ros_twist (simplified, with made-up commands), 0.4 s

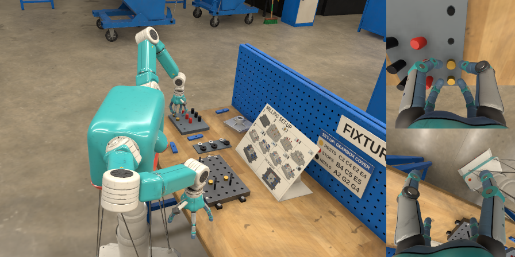R 289 -357 166, -1 0 -100, -17 98 0, 126, tips 0 -73 123, 72 0 123, 0 72 123, -72 0 123. L 164 558 68, 0 0 -100, -30 -95 0, 42, tips 0 28 123, 28 0 123, 0 -28 123, -28 0 123. Base. Camera 287 -1224 1079, -1 85 -53, 100 5 6

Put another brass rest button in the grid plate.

right_twist: {linear: {x: 0.000, y: 0.000, z: 0.000}, angular: {x: 0.00, y: 0.00, z: 0.00}}
right_gripper: {position: 0.126}
right_thumb: {thumb_x: 0.000, thumb_y: 0.000, thumb_z: 0.000}
right_index: {index_x: 0.000, index_y: 0.000, index_z: 0.000}
right_middle: {middle_x: 0.000, middle_y: 0.000, middle_z: 0.000}
right_ring: {ring_x: 0.000, ring_y: 0.000, ring_z: 0.000}
left_twist: {linear: {x: -0.001, y: 0.000, z: -0.011}, angular: {x: 0.00, y: 0.00, z: 0.00}}
left_gripper: {position: 0.039}
left_thumb: {thumb_x: 0.000, thumb_y: -0.010, thumb_z: 0.000}
left_index: {index_x: -0.011, index_y: 0.000, index_z: 0.000}
left_middle: {middle_x: 0.000, middle_y: 0.008, middle_z: 0.000}
left_ring: {ring_x: 0.008, ring_y: 0.000, ring_z: 0.000}
cmd_vel: {linear: {x: 0.000, y: 0.000}, angular: {z: 0.000}}
